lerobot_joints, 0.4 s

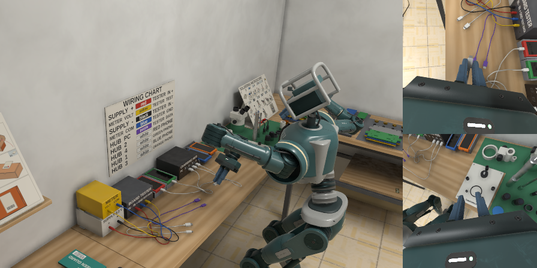R joints 115 119 -82 130 -64 82 -20, 292 -390 259, 54 39 -74, 59 -81 -1, 26. L joints 116 30 -122 131 -91 105 170, 342 242 130, 16 66 -73, 97 -24 -1, 12. Torso joints 295. Base. Camera -373 1605 1087, 46 -78 -43, -85 -53 4
{"right_j1.pos": 115.5, "right_j2.pos": 119.3, "right_j3.pos": -81.8, "right_j4.pos": 130.0, "right_j5.pos": -63.7, "right_j6.pos": 82.2, "right_j7.pos": -19.6, "right_grip.pos": 24, "left_j1.pos": 115.7, "left_j2.pos": 30.4, "left_j3.pos": -122.0, "left_j4.pos": 131.0, "left_j5.pos": -91.3, "left_j6.pos": 104.7, "left_j7.pos": 169.9, "left_grip.pos": 11, "t1.pos": 295.2, "forward.pos": 0.0, "left.pos": 0.0, "turn_left.pos": 0.0}

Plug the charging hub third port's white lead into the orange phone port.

{"right_j1.pos": 115.5, "right_j2.pos": 119.5, "right_j3.pos": -81.9, "right_j4.pos": 130.0, "right_j5.pos": -63.7, "right_j6.pos": 82.0, "right_j7.pos": -19.8, "right_grip.pos": 24, "left_j1.pos": 124.0, "left_j2.pos": 9.8, "left_j3.pos": -117.1, "left_j4.pos": 124.1, "left_j5.pos": -83.5, "left_j6.pos": 96.7, "left_j7.pos": 161.3, "left_grip.pos": 0, "t1.pos": 295.9, "forward.pos": -0.1, "left.pos": 0.1, "turn_left.pos": 0.0}
